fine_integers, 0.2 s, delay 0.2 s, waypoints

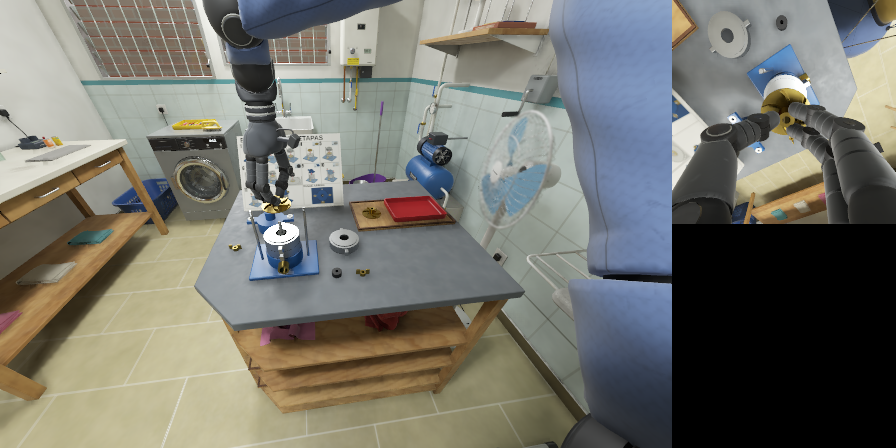R 672 30 234, 0 1 -100, -78 62 0, 9, tips 0 -17 176, 15 15 178, -15 14 178. Base. Head -12 36. Camera 142 -21 507, 80 -16 -58, -20 -98 0
67189,3038,23375,-13616,28243,41,882,0,-1666,17604,1517,1499,17761,-1517,1433,17803,0,0,0,-2009,6200

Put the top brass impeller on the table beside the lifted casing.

67454,1703,23549,-13545,28280,6,0,0,-823,17284,1517,899,17557,-1517,732,17562,1,9,-2,-1843,6184
